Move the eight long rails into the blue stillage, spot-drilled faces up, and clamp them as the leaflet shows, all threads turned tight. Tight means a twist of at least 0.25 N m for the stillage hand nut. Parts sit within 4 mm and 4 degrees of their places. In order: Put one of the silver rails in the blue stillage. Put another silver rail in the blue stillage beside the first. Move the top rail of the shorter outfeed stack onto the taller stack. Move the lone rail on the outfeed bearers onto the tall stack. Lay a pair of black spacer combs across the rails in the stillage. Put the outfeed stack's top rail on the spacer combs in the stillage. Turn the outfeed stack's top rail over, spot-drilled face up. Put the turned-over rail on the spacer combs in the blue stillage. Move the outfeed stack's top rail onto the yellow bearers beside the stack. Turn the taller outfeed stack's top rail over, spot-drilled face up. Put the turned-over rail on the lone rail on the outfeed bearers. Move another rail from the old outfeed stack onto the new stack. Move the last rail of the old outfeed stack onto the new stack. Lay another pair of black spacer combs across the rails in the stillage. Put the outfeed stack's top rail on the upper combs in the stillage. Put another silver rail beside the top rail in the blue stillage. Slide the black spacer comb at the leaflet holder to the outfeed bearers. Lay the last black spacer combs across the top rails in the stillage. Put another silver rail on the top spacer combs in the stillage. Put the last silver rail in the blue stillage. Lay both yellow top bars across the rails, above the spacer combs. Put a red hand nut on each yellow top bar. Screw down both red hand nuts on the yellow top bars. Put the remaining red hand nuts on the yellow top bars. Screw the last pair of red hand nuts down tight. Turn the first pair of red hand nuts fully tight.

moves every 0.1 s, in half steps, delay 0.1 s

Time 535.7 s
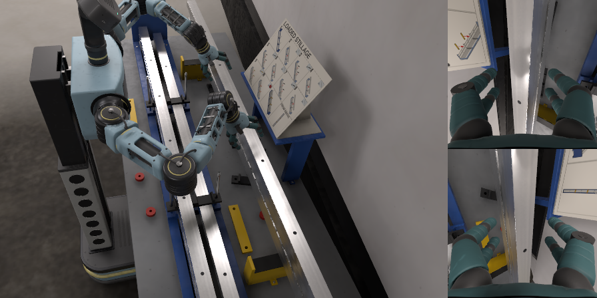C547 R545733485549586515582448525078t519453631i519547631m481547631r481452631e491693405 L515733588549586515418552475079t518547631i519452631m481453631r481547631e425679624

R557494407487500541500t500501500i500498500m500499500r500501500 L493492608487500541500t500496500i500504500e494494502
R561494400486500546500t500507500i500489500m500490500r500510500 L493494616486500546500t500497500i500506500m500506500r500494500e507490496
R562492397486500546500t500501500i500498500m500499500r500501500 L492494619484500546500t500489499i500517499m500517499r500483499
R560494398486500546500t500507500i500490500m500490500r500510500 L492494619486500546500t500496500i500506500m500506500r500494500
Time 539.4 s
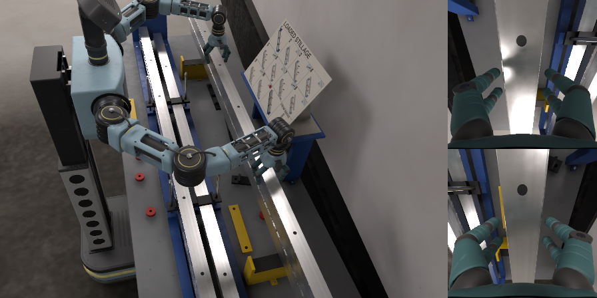C547 R564744451500600500596500529069t519457631i519543631m481543631r481457631e497694414 L511744626500600500404500471069t518543631i519457631m481457631r481543631e434682621

Rt500505500i500495500m500495500r500505500 Lt500495500i500505500m500505500r500495500
hold
Rt500505500i500495500 Lt500495500m500505500r500495500
Rt500505500i500495500m500495500r500505500 Lt500495500i500505500m500505500r500495500
Rt500505500i500495500m500495500r500505500 Lt500495500i500505500m500505500r500495500
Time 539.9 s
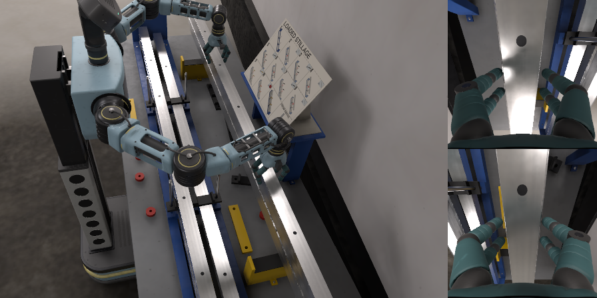C547 R564744451500600500596500529058t519463631i519537631m481538631r481462631e497694414 L511744626500600500404500471058t518536631i519462631m481462631r481537631e434682621

Rt500505500i500495500m500495500r500505500 Lt500495500i500505500m500505500r500495500
Rt500505500i500495500m500495500r500505500 Lt500495500i500505500m500505500r500495500
Rt500505500i500495500m500495500r500505500 Lt500495500i500505500m500505500r500495500
Rt500502500i500495500m500495500r500505500 Lt500495500i500501500m500501500r500495500
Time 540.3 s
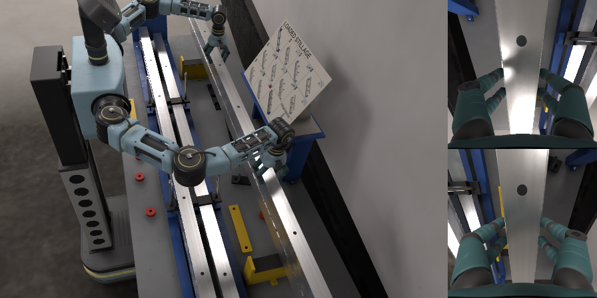C547 R564744451500600500596500529047t519469631i519532631m481532631r481468631e497694414 L511744626500600500404500471048t518531631i519467631m481467631r481532631e434682621

Rt500501500i500499500m500499500r500501500 Lt500500499r500495500
Rt500510498i500485497m500485497r500515497 Lt500495499i500508499m500508499r500493499
Rt500520494i500470491m500470490r500530490 Lt500485496i500525494m500525494r500479494
Rt500527490i500460483m500460483r500539483 Lt500476492i500538486m500538486r500466486
R498498499i500461484 Lt500474490i500540483m500540483r500462483
Lt500474491
Lt500475491
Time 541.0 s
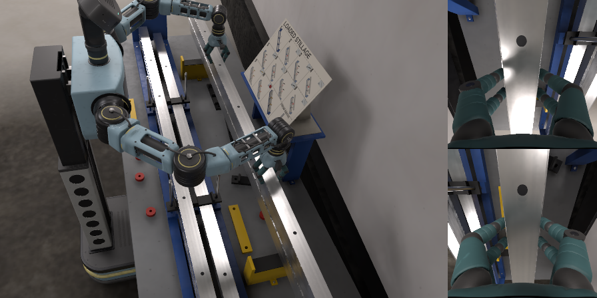C547 R564744451500600500596500529043t519471630i519530631m481530631r481471631e496694414 L511744626500600500404500471043t518528630i519469631m481469631r481528631e434682621

R498482499 L498482499
R498454499 L498454499
R475438493 L475440493
R434440479e471480450 L434442481
R390454465e446488420 L393454466
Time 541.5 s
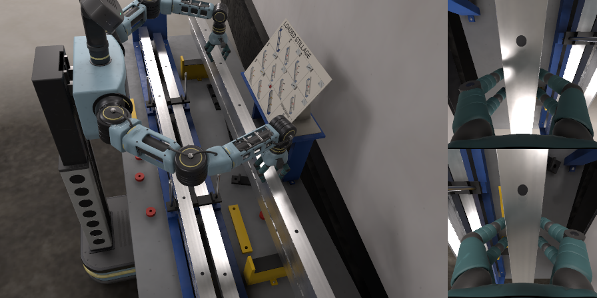C547 R564739451500600500596500529043t519471630i519530631m481530631r481471631e495692411 L510739626499600500404500471043t518528630i519469631m481469631r481528631e430680622

R368468458e430492407 L370468460
R363480456e423496412 L365478457
R368490458 L368488458
R370494460 L370494460
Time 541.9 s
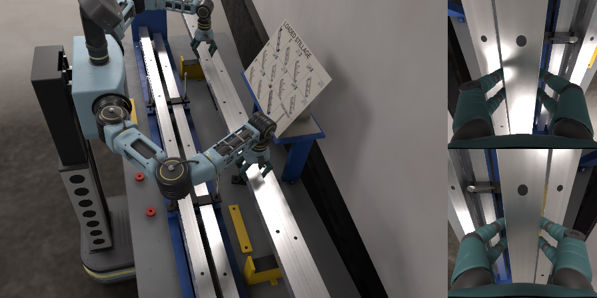C547 R543735445501600500596499529043t519471630i519530631m481530631r481471631e481691395 L490735619501600501404501471043t518528630i519469631m481469631r481528631e410682628

R370494460 L370494460
R372502459 L373504461
R381522463 L382522465
R409552472 L409552474
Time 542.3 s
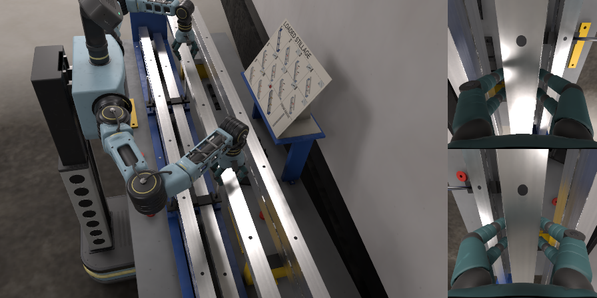C547 R523736439501600500596499529043t519471630i519530631m481530631r481471631e465690384 L470736613501600501404501471043t518528630i519469631m481469631r481528631e391690628

R448586484 L448586484
R479612493 L479612493
R497624497 L496624499
R499626498 L498624501
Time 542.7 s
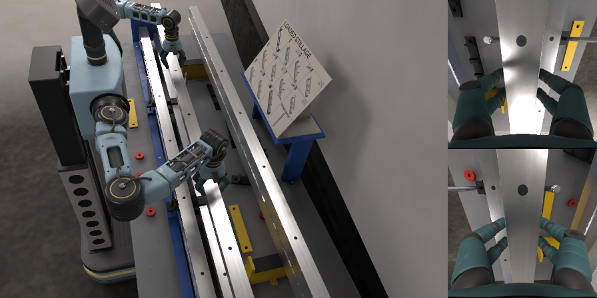C547 R514751436500600500596500529043t519471630i519530631m481530631r481471631e460691382 L461752611500600501404500471043t518528630i519469631m481469631r481528631e386693627

R495620497 L494620500
R491596496 L491596498
R493560498 L491560498
R495526497 L496526499
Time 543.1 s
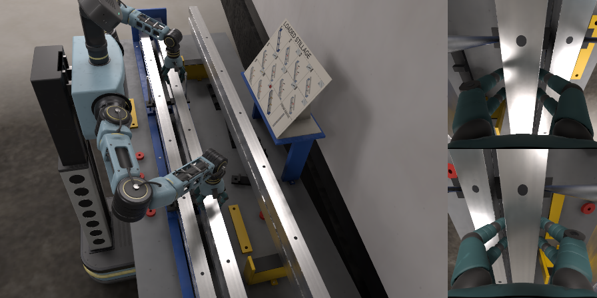C547 R514772436500600500596500529043t519471630i519530631m481530631r481471631e463694383 L461772611499600500404500471043t518528630i519469631m481469631r481528631e390693627

hold
hold
R498492499
hold
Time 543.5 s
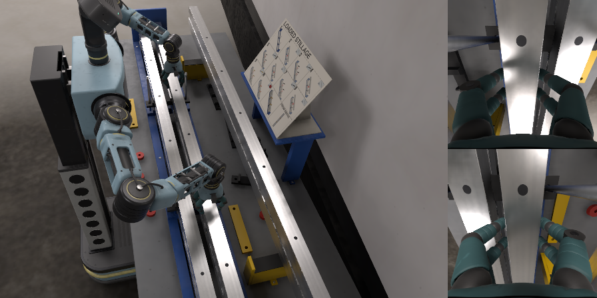C547 R514774436500600500596500529043t519471630i519530631m481530631r481471631e463694384 L461774610500600500404500471043t518528630i519469631m481469631r481528631e390693627

hold
R498508499 L496508499
R496524499 L494522500
R496530499 L494528500
R495524497 L496522499
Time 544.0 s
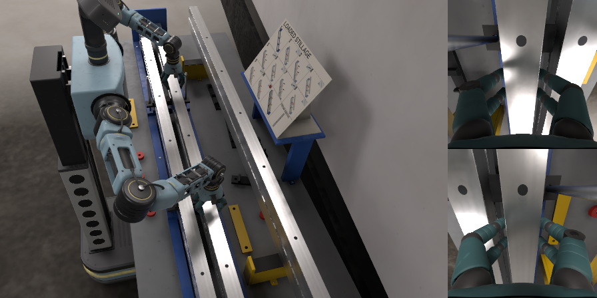C547 R514778436500600500596500529043t519471630i519530631m481530631r481471631e464695384 L461778611500600500404500471043t518528630i519469631m481469631r481528631e392694628

R497512497 L496512499
hold
hold
hold
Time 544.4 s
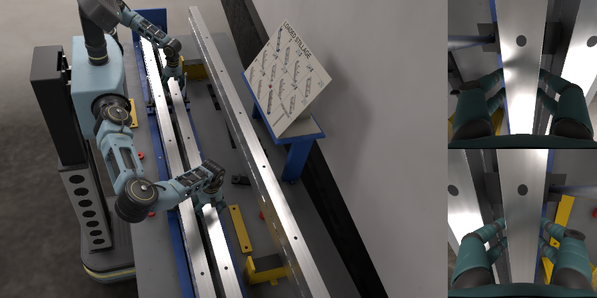C547 R514780436500600500596500529043t519471630i519530631m481530631r481471631e465696384 L461780610500600500404500471043t518528630i519469631m481469631r481528631e393694628

hold
R498502499t500513497i500479495m500479495r500520495 L496502501t500487497i500521495m500521495r500480495
Rt500501500i500501500m500501500r500501500 Lt500499500i500499500m500499500r500499500
Rt500498500i500502500m500502500r500498500 Lt500502500i500498500m500498500r500502500
Rt500496500i500504500m500504500r500496500 Lt500504500i500496500m500496500r500504500
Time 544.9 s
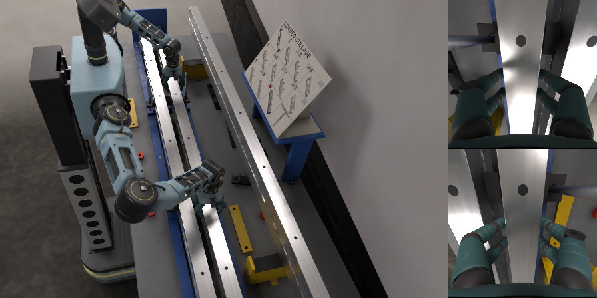C547 R514780436501600500596499529047t519470631i519533631m481533631r481469631e465696384 L460780610500600501404501471048t519529630i519466631m481466631r481530631e393694628

Rt500489500i500509500m500509500r500489500 Lt500511500i500491500m500491500r500512500
Rt500488500i500511500m500511500r500488500 L498500499t500512501i500489500m500489500r500513500
Rt500492501i500507500m500507500r500492500 Li500494500m500494500r500509500
Ri500502500m500502500 Lt500503500
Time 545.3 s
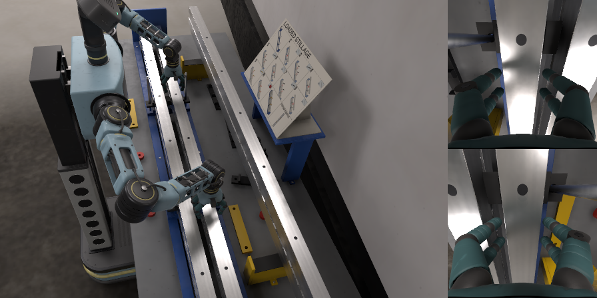C547 R514781436500600500596500529068t519458631i519542631m481542631r481459631e465696385 L460781611500600500404500471068t519541631i519457631m481457631r481541631e393694628

Lt500501500i500501500m500501500
hold
R498484499 L498484499t500502500
R498458499t500500499 L498456499
R511432503 L513430503
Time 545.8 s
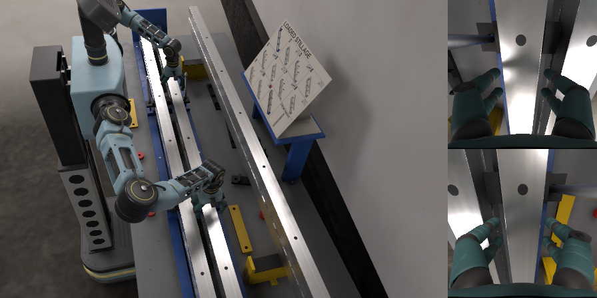C547 R514779436500600500596500529068t519458631i519542631m481542631r481458631e465695384 L460779611500600500404500471069t519542631i519458631m481458631r481542631e392694628

R534414511 L536414511t500499500
R562408520 L564408519t500499500
R582406527e555496526 L582406527
R594408530 L593408528
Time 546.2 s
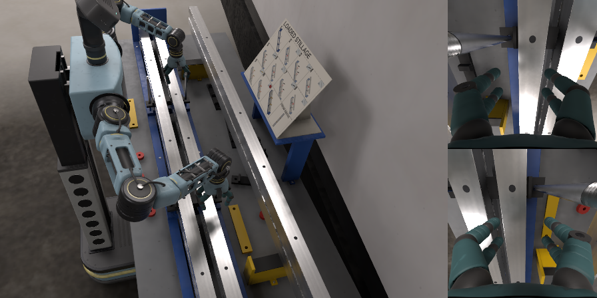C547 R522764438500600500596500529068t519458631i519542631m481542631r481458631e468695386 L469764613500600500404500471068t519542631i519458631m481458631r481542631e396692628

R598410531e549494528 L597410529e584464501
R600416530e578494555 L602416529e595462496
R605424533 L606424530e601462490
R612434535 L611436533e607466482
